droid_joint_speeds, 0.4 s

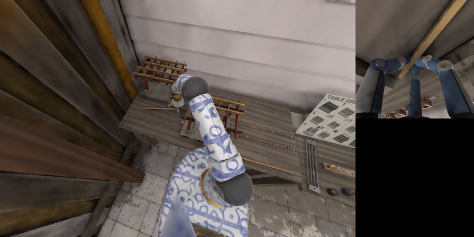R joints -39 64 -3 77 -8 36 28, 527 319 18, 12 -6 -99, 95 28 10, 5, tips 0 -16 146, 7 5 144, -5 4 146. Torso joints 578. Base. Camera 3 170 825, 47 14 -87, 29 -96 0

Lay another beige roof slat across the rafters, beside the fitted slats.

[-0.02, 0.00, 0.00, 0.00, 0.00, 0.00, 0.01, 1.00, 0.000, 0.000, 0.000, 0.000, 0.000, 0.000, 0.003, 0.003, 0.000, 0.000, 0.000, 0.000, 0.000]
